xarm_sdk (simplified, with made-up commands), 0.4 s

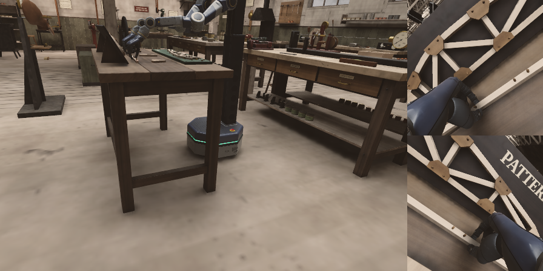R 731 -116 880, 0 0 -100, 100 -4 0, 1, tips 15 34 124, 17 57 126, 6 44 69, -10 40 61, -21 39 55. L 745 205 880, -1 0 -100, -100 4 1, 2, tips 15 -34 124, 17 -57 126, 7 -44 69, -10 -40 61, -21 -40 55. Base. Camera 1001 1885 1067, -39 -83 -40, -91 41 5
right.set_servo_cartesian([731.4, -116.2, 879.7, -179.8, 0.1, 87.6])
right.set_gripper_position(12)
right.move_thumb(15.1, 34.0, 124.1)
right.move_index(16.9, 57.0, 125.7)
right.move_middle(6.2, 43.7, 68.9)
right.move_ring(-10.1, 40.2, 61.0)
right.move_little(-20.8, 39.3, 55.5)
left.set_servo_cartesian([744.5, 204.8, 879.6, 179.7, 0.1, -92.6])
left.set_gripper_position(14)
left.move_thumb(15.2, -33.7, 123.9)
left.move_index(16.9, -56.7, 125.7)
left.move_middle(6.5, -43.9, 68.9)
left.move_ring(-9.6, -39.9, 60.9)
left.move_little(-20.7, -39.7, 54.7)
base.move(0.0, 0.0, 0.0)

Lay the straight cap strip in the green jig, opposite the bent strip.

right.set_servo_cartesian([719.3, -116.1, 929.9, -179.9, 0.0, 87.7])
right.set_gripper_position(1)
right.move_thumb(17.0, 55.1, 116.3)
right.move_index(19.8, 36.0, 116.7)
right.move_middle(6.2, 43.8, 64.5)
right.move_ring(-10.0, 40.7, 57.9)
right.move_little(-20.9, 39.8, 52.5)
left.set_servo_cartesian([730.9, 203.4, 929.9, 179.8, 0.1, -92.6])
left.set_gripper_position(0)
left.move_thumb(17.0, -54.8, 115.8)
left.move_index(19.9, -35.2, 115.9)
left.move_middle(6.6, -43.9, 65.4)
left.move_ring(-9.5, -40.8, 57.6)
left.move_little(-21.0, -40.4, 52.0)
base.move(0.0, 0.2, 0.0)
